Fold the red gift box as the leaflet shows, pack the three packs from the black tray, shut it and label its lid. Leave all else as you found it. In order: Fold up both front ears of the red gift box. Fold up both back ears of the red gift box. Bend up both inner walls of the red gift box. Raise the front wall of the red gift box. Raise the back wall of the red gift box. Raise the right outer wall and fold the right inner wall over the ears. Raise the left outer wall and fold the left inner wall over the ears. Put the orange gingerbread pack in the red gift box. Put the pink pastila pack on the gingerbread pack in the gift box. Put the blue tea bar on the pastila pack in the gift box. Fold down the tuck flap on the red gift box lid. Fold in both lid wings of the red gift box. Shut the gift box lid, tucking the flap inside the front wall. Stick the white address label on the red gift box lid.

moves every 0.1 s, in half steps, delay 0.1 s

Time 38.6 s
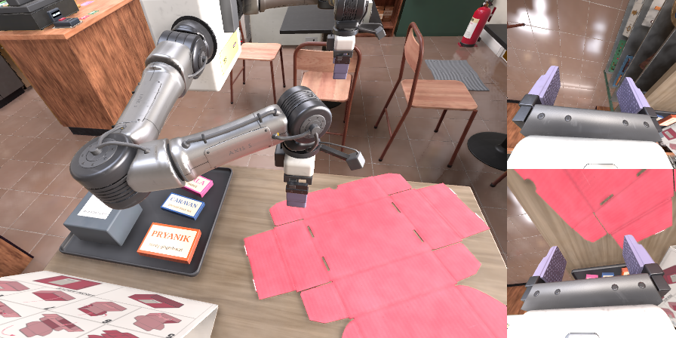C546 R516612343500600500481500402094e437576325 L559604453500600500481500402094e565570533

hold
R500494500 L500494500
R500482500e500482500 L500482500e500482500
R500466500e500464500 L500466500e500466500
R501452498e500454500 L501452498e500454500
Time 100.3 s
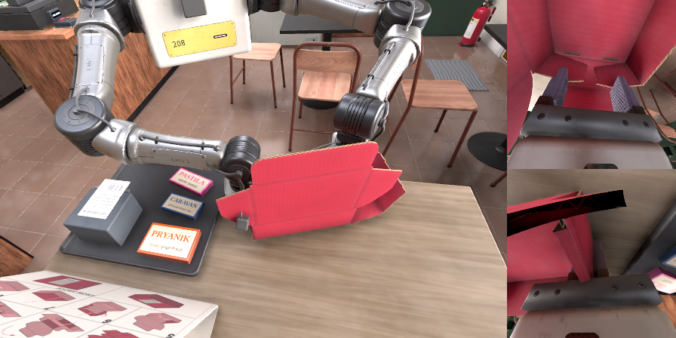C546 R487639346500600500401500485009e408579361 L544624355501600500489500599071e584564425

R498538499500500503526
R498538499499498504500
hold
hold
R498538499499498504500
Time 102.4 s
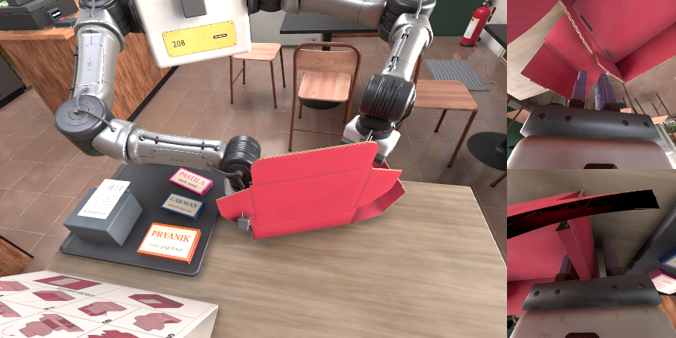C546 R487639346500600500401500484035e408579362 L552616358493600502422493563013e588561431

L523494506503440505500
L522494507503440505500
L523494506505440504500
L529494505503440502500
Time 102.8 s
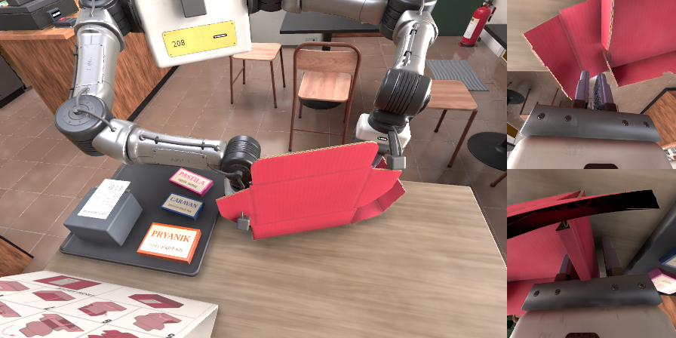C546 R487639346500600500401500484035e408579362 L558614359488599501402488518012e591561436

L536496506502442504500
L552500505502464504500
L568504505501486506500e511492521
L572512503
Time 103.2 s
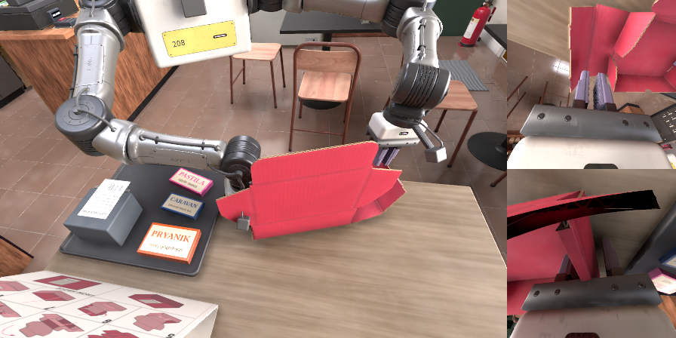C546 R487639346500600500401500484035e408579362 L565613360486599498402486485012e593561439

L570522501499500504500
L547542501
L527560501
L509572502
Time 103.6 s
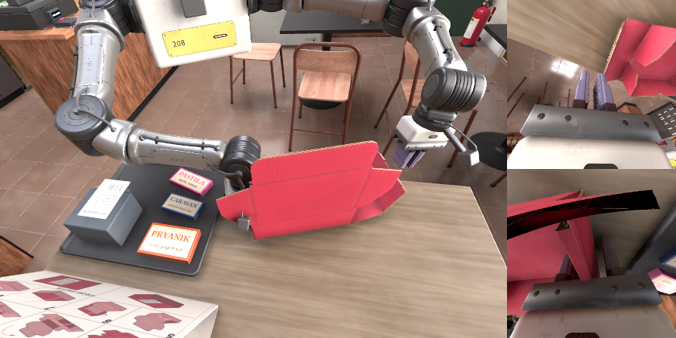C546 R487639346500600500401500484035e408579362 L579619360482598498403482484012e594564442

L497574500
L478552498
L465524496
L472506496
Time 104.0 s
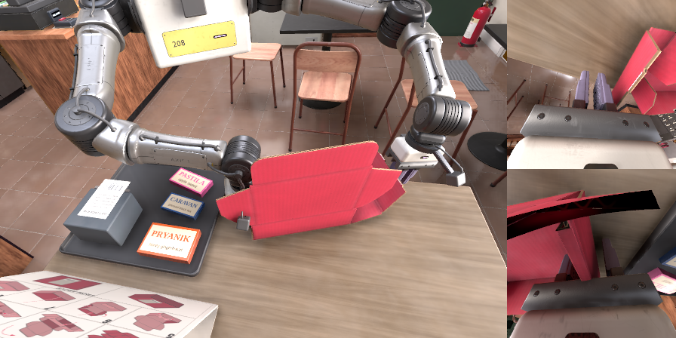C546 R487639346500600500401500484035e408579362 L577632360482598498403482484012e592568440

hold
hold
hold
L484502498499500507540
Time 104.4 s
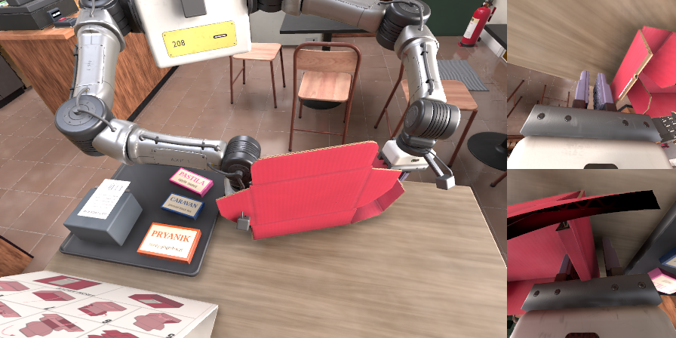C546 R487639346500600500401500484035e408579362 L574632359483598498403483484012e592569440

L469502494498502516540
L469492494497502523540
L478478496495500526540
L478474496495498529540e504498508
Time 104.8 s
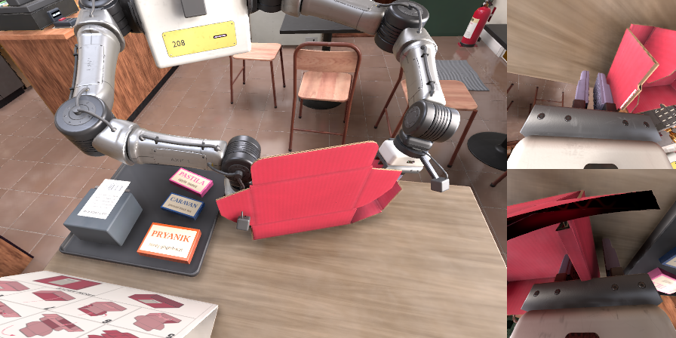C546 R487639346500600500401500484035e408579362 L569630358468595496406468486021e591570440

L472478496495498532540
L464488494494500536533
L455496493493500538500
L443500491495500539500
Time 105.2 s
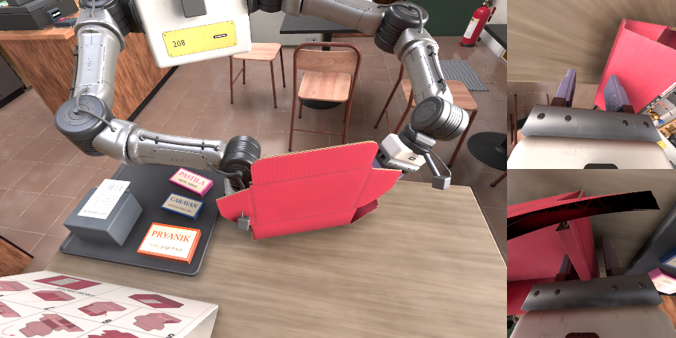C546 R487639346500600500401500484035e408579362 L563627357449585492416448487052e592571441

L436502491495500539500
L436500491495500529500
L438496492496500515500
L441492492500500500500
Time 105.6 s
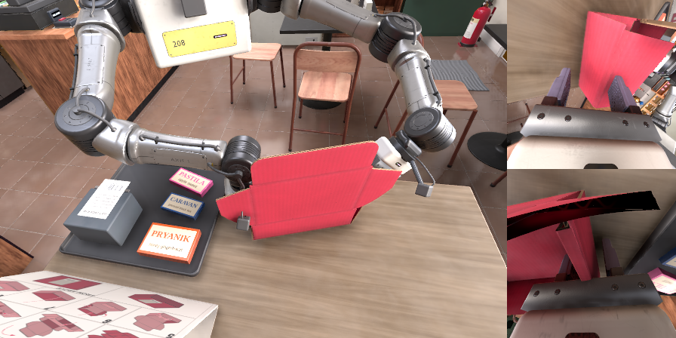C546 R487639346500600500401500484035e408579362 L551626355430570489431429489063e590578440

L449488493502500491500e497488485
L467490494502500491500e498484486
L486498499
hold
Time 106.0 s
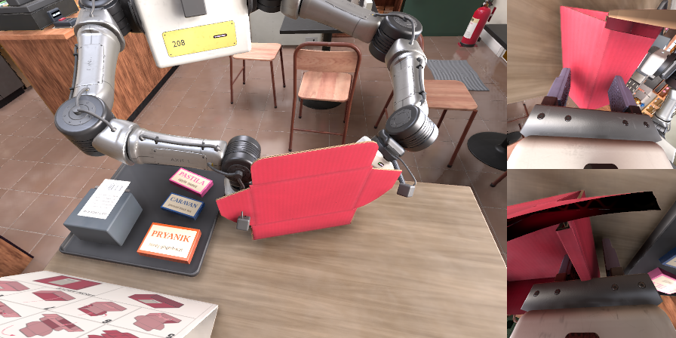C546 R487639346500600500401500484035e408579362 L542624354432573490428432488063e589576438

hold
L494502501504502478482
L487504500509502453500
L484504498509502443500
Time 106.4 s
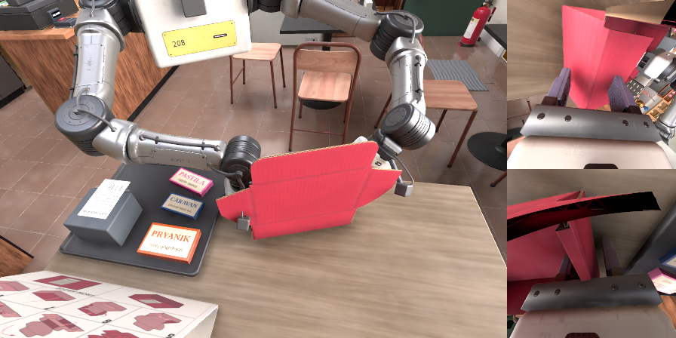C546 R487639346500600500401500484035e408579362 L541624354440580492421440487063e589575437

L484508498509500443500
L491520498508500445500
L500530500507500449500
L500544500506500457500
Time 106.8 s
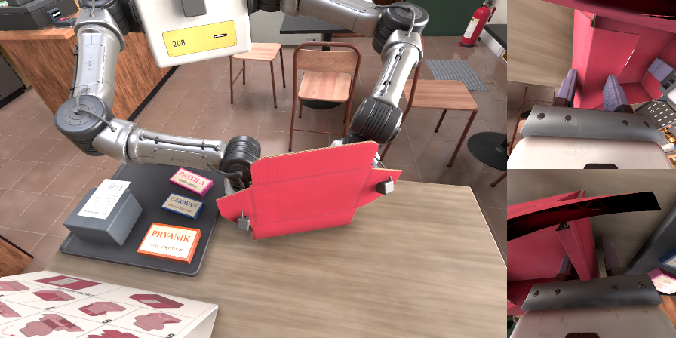C546 R487639346500600500401500484035e408579362 L539627354476597497404476485045e586568429

L503546502507500462500e476498466
L503530502506500477500e483496476
hold
hold
